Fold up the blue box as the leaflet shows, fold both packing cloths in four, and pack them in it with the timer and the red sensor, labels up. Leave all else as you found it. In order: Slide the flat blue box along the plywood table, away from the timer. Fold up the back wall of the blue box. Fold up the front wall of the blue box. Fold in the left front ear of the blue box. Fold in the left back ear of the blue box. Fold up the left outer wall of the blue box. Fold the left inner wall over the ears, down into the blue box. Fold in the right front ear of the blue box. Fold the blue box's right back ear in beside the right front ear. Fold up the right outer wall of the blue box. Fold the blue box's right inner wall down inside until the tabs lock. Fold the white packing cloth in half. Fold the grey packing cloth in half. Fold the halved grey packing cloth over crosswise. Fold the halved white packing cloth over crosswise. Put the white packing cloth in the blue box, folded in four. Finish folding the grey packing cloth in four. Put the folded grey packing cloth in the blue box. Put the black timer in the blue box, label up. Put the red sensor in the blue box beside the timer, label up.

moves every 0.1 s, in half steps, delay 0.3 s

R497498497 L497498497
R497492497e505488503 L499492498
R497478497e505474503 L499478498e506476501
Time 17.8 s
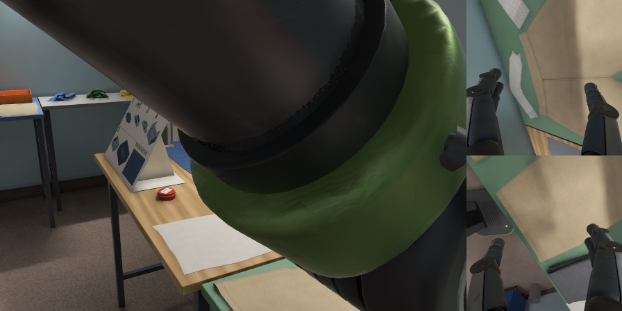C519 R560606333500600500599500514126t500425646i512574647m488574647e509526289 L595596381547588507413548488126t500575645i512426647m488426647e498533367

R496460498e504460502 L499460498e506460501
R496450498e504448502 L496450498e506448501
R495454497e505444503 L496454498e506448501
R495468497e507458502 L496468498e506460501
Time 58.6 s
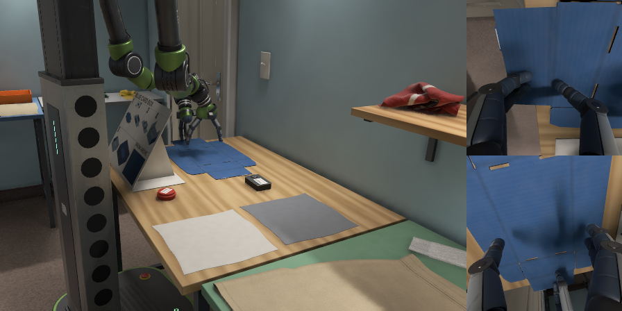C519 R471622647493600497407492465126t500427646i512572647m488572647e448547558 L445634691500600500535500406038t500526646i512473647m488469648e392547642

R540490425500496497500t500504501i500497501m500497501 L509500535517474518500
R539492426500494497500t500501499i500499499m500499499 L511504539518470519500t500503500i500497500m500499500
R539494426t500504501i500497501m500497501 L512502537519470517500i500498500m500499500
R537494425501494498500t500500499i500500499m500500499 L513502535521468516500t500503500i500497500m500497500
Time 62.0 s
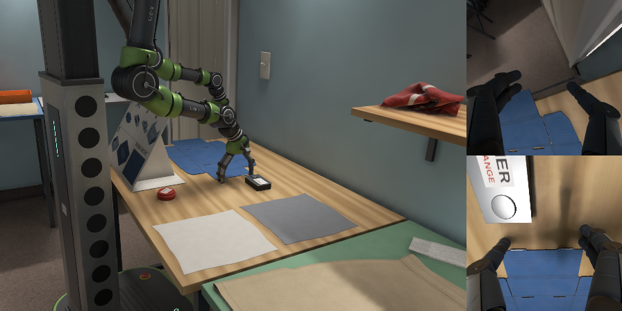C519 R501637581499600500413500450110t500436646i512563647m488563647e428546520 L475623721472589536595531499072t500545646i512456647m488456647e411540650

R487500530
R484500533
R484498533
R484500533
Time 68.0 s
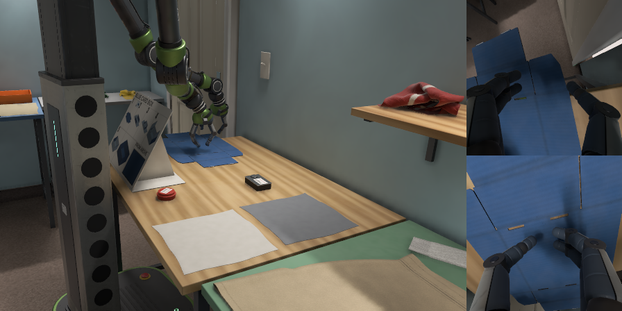C519 R467630658500600500404500472023t500480645i512520646m488521646e447542573 L473631721466590527594531512072t500545646i512456647m488456647e415536654

R498516499 L500518497
R500516497 L500518497
R500516497500502500500 L500520497
R500516497 L500518497
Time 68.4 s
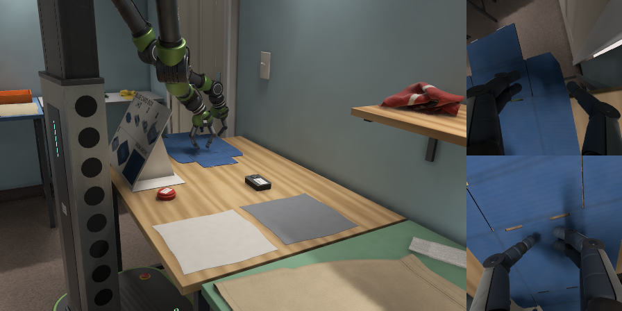C519 R466633658500600500404500473026t500478646i512521647m488521646e447541575 L473634721466590527594531513072t500545646i512456647m488456647e418534656

R500516497 L500512497
R500516497
R500516497
R500518497
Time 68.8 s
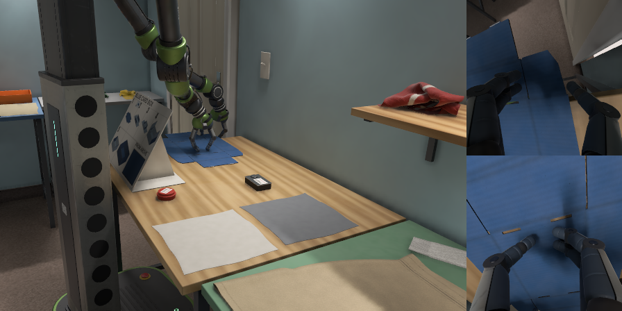C519 R466636658500600500404500473026t500478646i512521647m488521646e447540577 L473638721466590527594532512072t500545646i512456647m488456647e421531659

R500520497
hold
hold
Rm500500501
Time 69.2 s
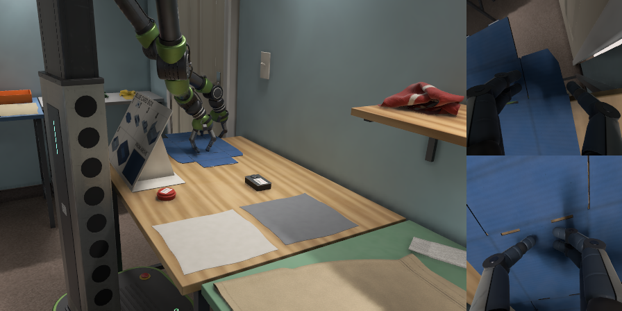C519 R466636659501600500404501473026t500478645i512521646m488521646e447539579 L473637721466590527594531513072t500545646i512456647m488456647e422531659

hold
hold
hold
hold
Rt500499501 L502500501
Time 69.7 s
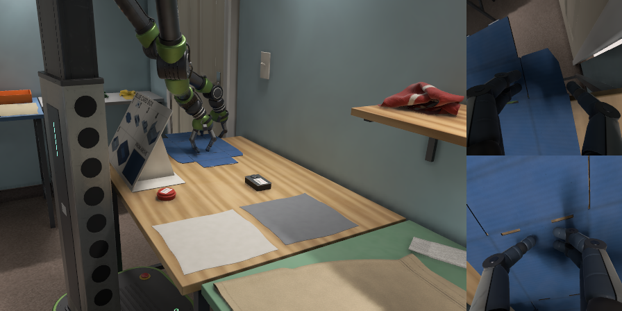C519 R467636659500600500404500473026t500478645i512522646m488521646e447539579 L473637721466590527594531513072t500545646i512456647m488456647e422531659

hold
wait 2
Rm500500501 L492500497
L485502493
Rt500498502 L479502491
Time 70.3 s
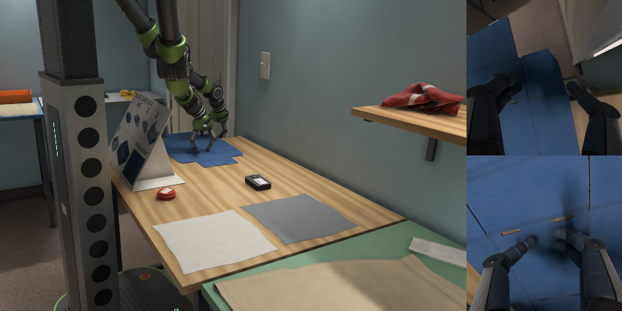C519 R467636659500600500404500474026t500478645i512522646m488521646e447539579 L473637721466590527594531513072t500545646i512456647m488456647e422530660

Ri500498501 L480500493
L482498491
L485494491t500496500
Rt500497502 L489490489t500494500
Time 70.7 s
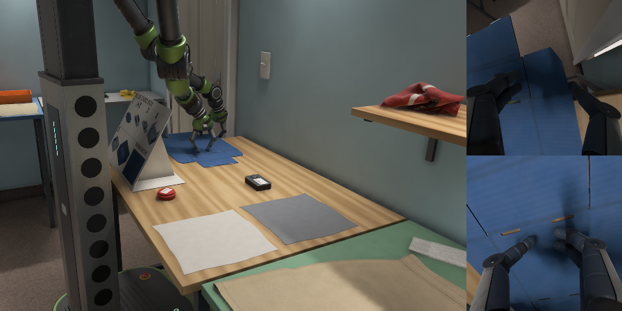C519 R467636659500600500404500474026t500479645i512522646m488522646e447539579 L471637720467590527594531513075t500548646i512456647m488456647e418534657

Rm500499501 L490484487
Rt500496501 L492484484497500500500t500491500
L495486481t500490500
Rt500495501 L498490476494502501500t500489500
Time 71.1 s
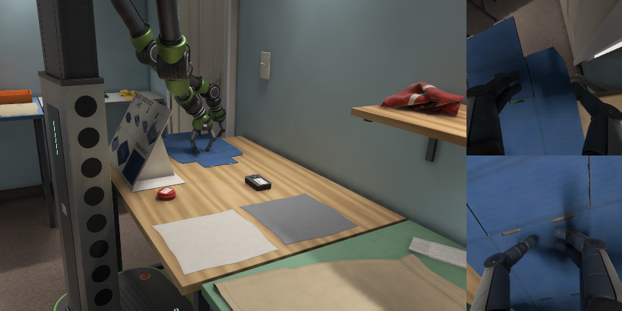C519 R467636659500600500404500473025t500479646i512522647m488522647e447539579 L470635720467590528594530514078t500551645i512456647m488456647e414537654

Rm500499501 L502494471492502501500t500488500
Ri500498501 L502494468492502501500t500487500
L503488477493500500500
Rt500495502 L500488480490500500500t500491499
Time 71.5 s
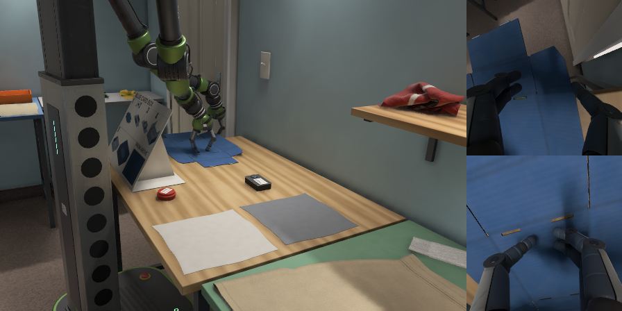C519 R466636659500600500404500473025t500479645i512521647m488521647e447539579 L470633717467591526594530514075t500548646i512456647m488456647e412539651

Ri500499501 L496486482490500500500t500491499
L493484482490498500500
L491484483490498500500
Rt500494502i500500501 Lt500494500
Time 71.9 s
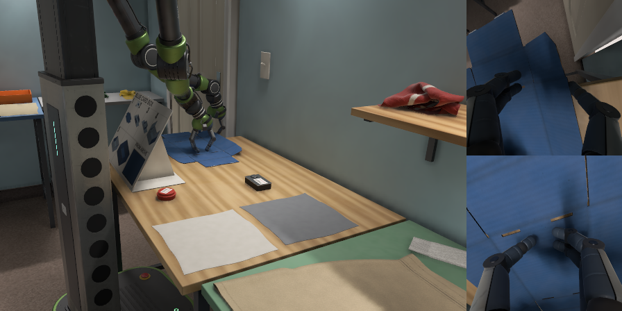C519 R466636659500600500404500473025t500479645i512520647m488521647e447539579 L470631715467592522594531513071t500544645i512456647m488456647e411539650

Lt500495500
Lt500496500
Ri500501500 Lt500497500
hold
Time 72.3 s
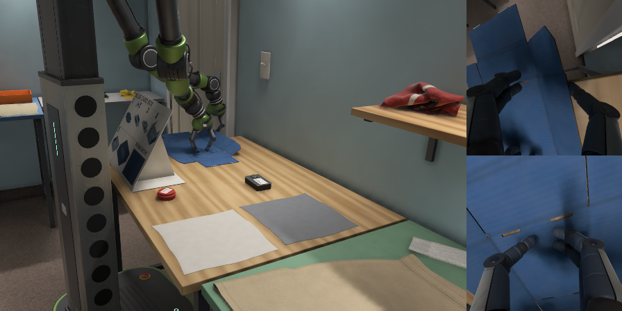C519 R466636659500600500404500473025t500479645i512520647m488521647e447539579 L470629713467593518594531513069t500542645i512456647m488456647e410540649

Lt500498500
Rt500493502 L495498496
L490492497497500498500
Rt500492502 L487486497t500498501
L485484496494500498500
L485484496494500498500t500497500
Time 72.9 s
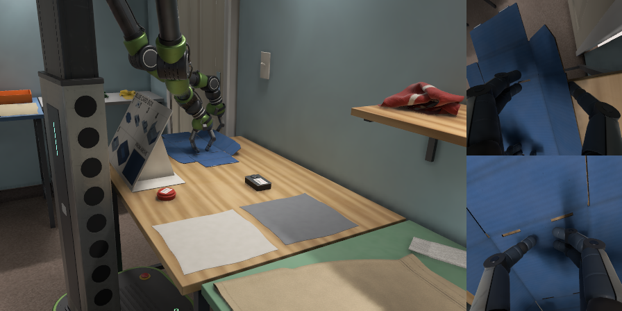C519 R466636659500600501404500473025t500479645i512521646m488521647e447539579 L469628713468593517594530513071t500545645i512456647m488456647e409540649

L484484495492498497500
L484484495494498495500
Rt500491502i500501501 L483484492492498494500t500495500
L483486492492498494500
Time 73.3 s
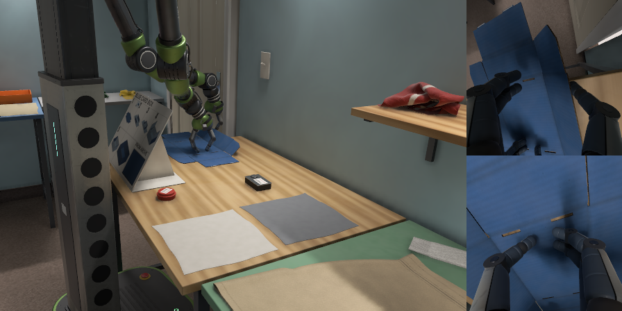C519 R466636659500600501404500473025t500479645i512521646m488521647e447539579 L467626712469594514595529513073t500546646i512456647m488456647e406542648

Rm500500501 L480488493491498495500
Ri500502501m500500501 L480490493492496497500
Rt500491502m500501500 L480492493492496497500
L479492491492496494500
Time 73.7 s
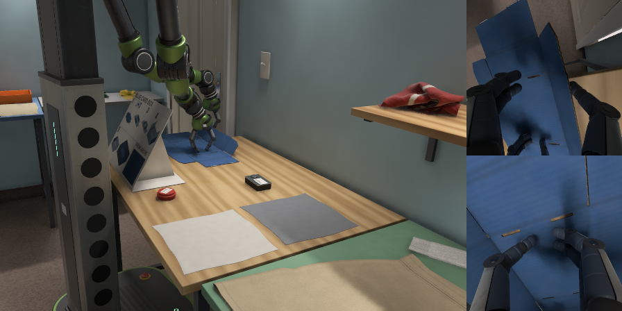C519 R466636659500600501404500473025t500478645i512520646m488521647e447539579 L464624711472596509596527512073t500546646i512456647m488456647e403543646

L479494491492498494500t500495499
Ri500502501 L477496490491498495500
Rt500490502 L477498490491498495500
Rm500500501 L477498490491498495500
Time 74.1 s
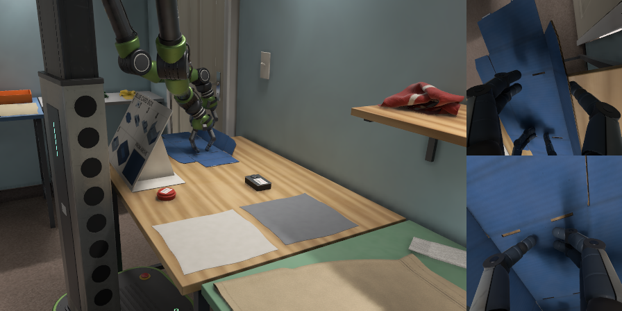C519 R466636659500600500404500473025t500479645i512521646m488521646e447539579 L461622709475597504596524513073t500546645i512456647m488456647e400544645

Rt500490503 L477500490491498495500t500495500
Rt500490503i500503502 L482500491492498497500
hold
hold
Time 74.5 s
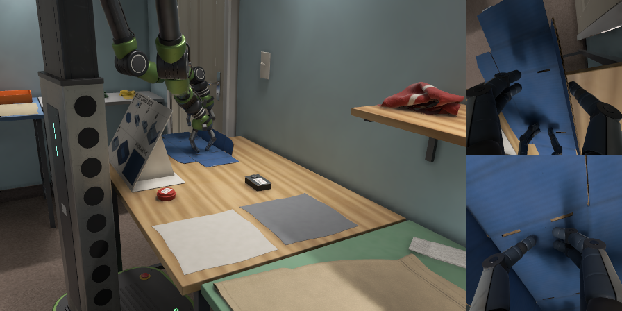C519 R466637659500600500404500473025t500478645i512521646m488521646e447539579 L458622708478598499597522513072t500546645i512456647m488456647e397545644

Rt500489503
hold
Ri500504502 Lt500495501
hold
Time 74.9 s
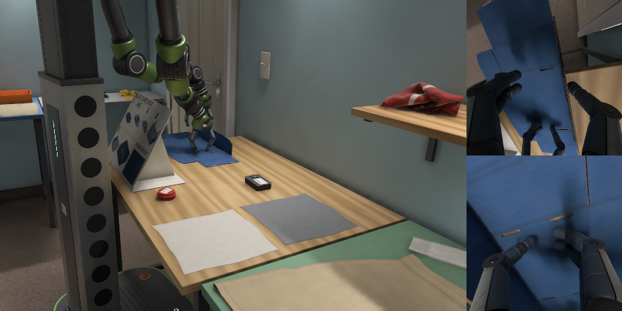C519 R466636659500600500404500473025t500478645i512520646m488521646e447539579 L457622707479598497597521513072t500545645i512456647m488456647e396545643

L492502497
L486502495498500499500
L482502491
L482502491
Ri500505502 L482504491497498500500
Rt500489503m500501501 L482504491496498499500
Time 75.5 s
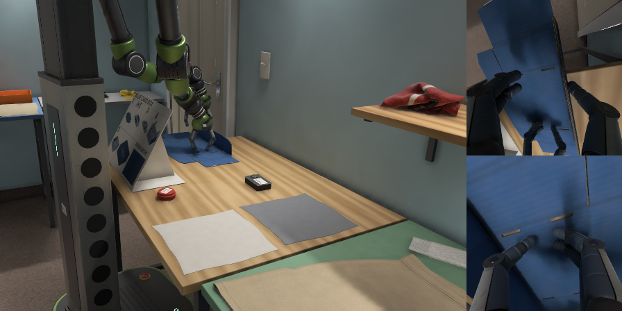C519 R466636659500600500404500473025t500478645i512520646m488521646e447539579 L456622707480598497597520513072t500545646i512456647m488456647e395546642

L482504491
Rt500488503 L482506491497500498500
hold
L492502497t500496499
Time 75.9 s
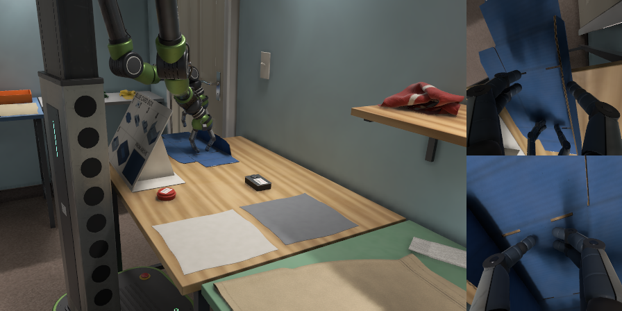C519 R466636659500600500404500473025t500478645i512521646m488521647e447539579 L453622705481598495597520513072t500545646i512456647m488456647e393547641

Ri500506502 L506496505
L519490512
L530484520500504500500
L533480523500508500500
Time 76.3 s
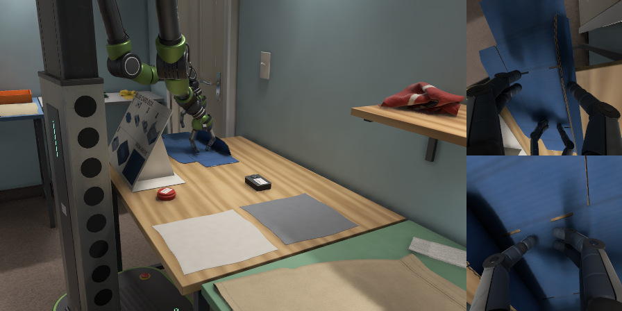C519 R466636659500600500404500473026t500478645i512520646m488521647e447539579 L452622705482598494597519513072t500545645i512456647m488456647e392547640

L530476526500512500500
L525476524500514500500
L515476519502516501500
Ri500507502 L505476514502518501500t500499501
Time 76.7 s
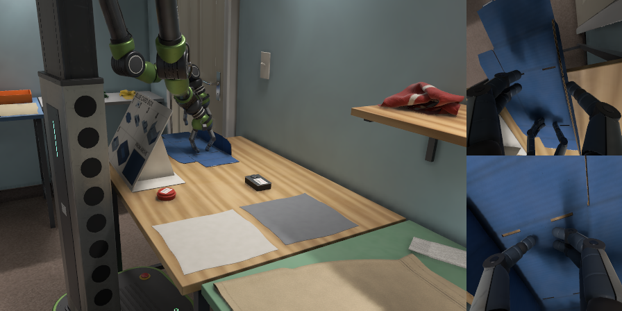C519 R466636659500600500404501473026t500478645i512521646m488521647e447539579 L457619708482598495598519509070t500544645i512456647m488456647e396545644

Rt500487503 L498476509503518500500t500501501
L495476506503518500500t500503501
L494478505503520500500t500503500
L494480505504518501500
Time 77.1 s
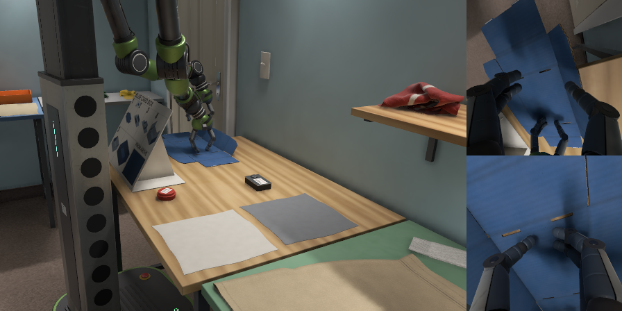C519 R466636659500600500404501473026t500478645i512521646m488521647e447539579 L458615711481598498598519500069t500543646i512456647m488456647e398544647

L495486504503514500500
Ri500508502
hold
hold
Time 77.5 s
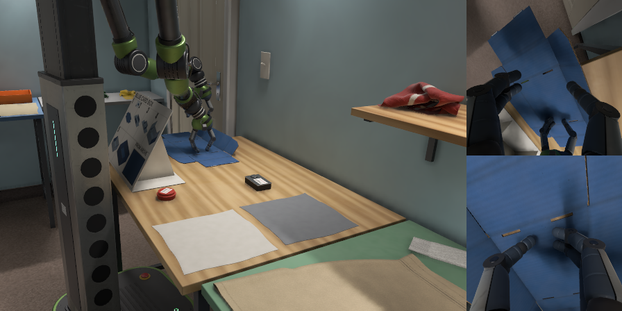C519 R466636659501600501404501473026t500478645i512521646m488521647e447539579 L457612712481598502598519489072t500545646i512456647m488456647e397545646

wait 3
Rm500501501
Ri500508502
Rt500487503
hold
hold
R500506493i500508502 L519502505505496504500
R498496493 L537504508509492505500
R493494492i500507502 L547506511514490505500
R486494492 L545508507514490505500
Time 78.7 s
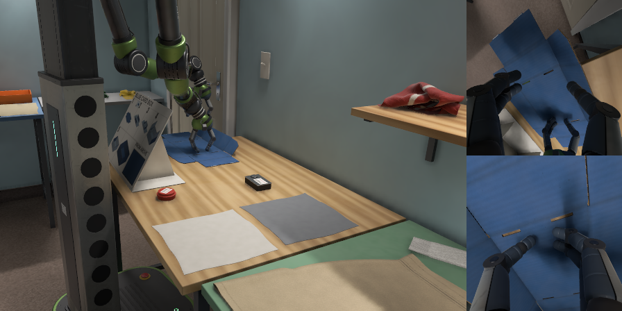C519 R466636659501600501404501473026t500478646i512521647m488521647e447539579 L457611712481598502598519489072t500546646i512456647m488456647e397545646

R474496488t500497500i500496499m500499499 L533510503514490505500
R465496483t500502499i500493498 L521514496512490504500
R457498480t500509498 L510518493512492504500
R459498478t500510498 L506524489509492505500
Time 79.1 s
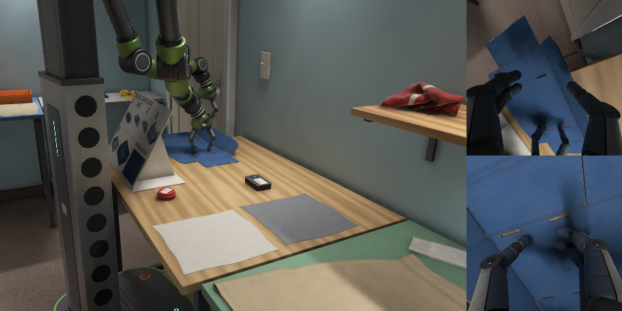C519 R465636659500600500404500473042t500466648i512528649m488522647e446540577 L464613715478597508597523496072t500546646i512456647m488456647e402543648

R467500484t500508498 L506532489508492503500
R477502487 L506540489508490503500
R488514493 L505544491508490503500
R494524495t500501500 L503544490506492502500
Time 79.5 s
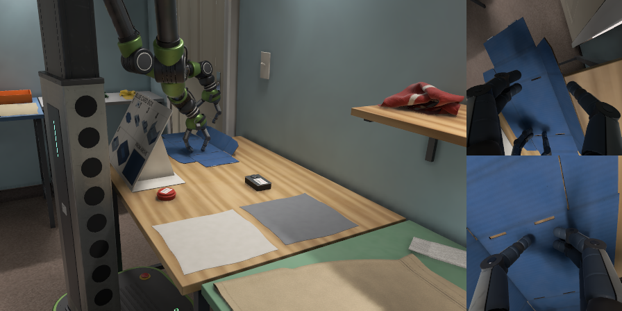C519 R457635656500600500404500473029t500476646i512522647m488521647e444542573 L466617714474596512597526503072t500546646i512456647m488456647e403543647

R498522496 L497528488502494501500
L488508486497496498500
L480494487492496497500
Rt500504499i500498500m500498500 L479490489491498495500
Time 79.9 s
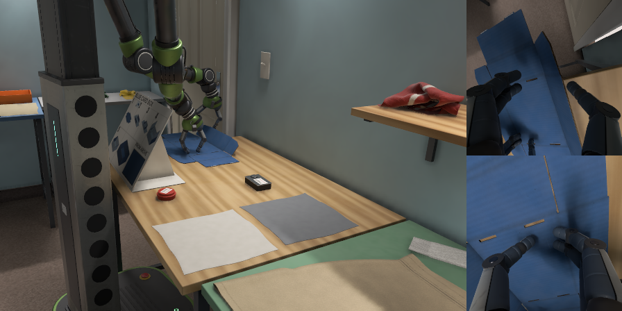C519 R456636655501600500404501474027t500477645i512522646m488521646e443541574 L467624713472595514596527509072t500546646i512456647m488456647e404542647

Rt500507498i500495499m500495499 L477490490490498497500
Rt500509497i500493498m500494498 L479492489490498497500
Rt500509498m500493499 L477492490488496496500t500499500
L477492490488496496500
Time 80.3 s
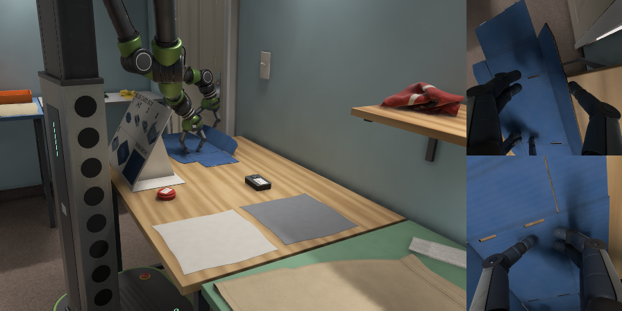C519 R456637655501600500404501473027t500477645i512521646m488521646e443541574 L464623710473596510596526509073t500546646i512456647m488456647e401544646

Ri500497500m500497500 L476494489488498496500t500498500
Rt500499501i500499501m500499501 L475496486491498495500
Rt500497501i500501501m500500501 L473498486494498495500t500497500
Rt500496502i500502502m500501502 L474500485495498494500
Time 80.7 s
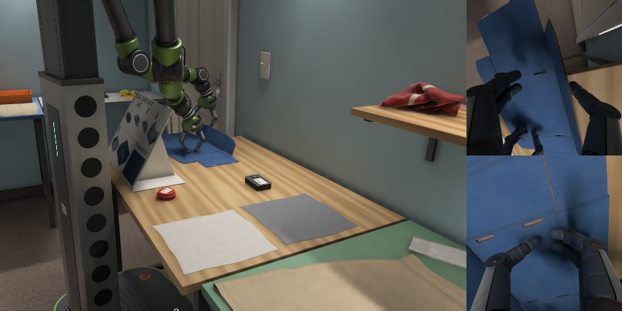C519 R456637655500600500404500473013t500486642i512516644m488517644e443541574 L460622709476597502597524509074t500547646i512456647m488456647e398545645

Rt500495502i500503502m500502502 L473502486
Rt500494502i500504502m500503502 L473502486498500496500t500497500
L474504485t500496500
L474504485500500497500
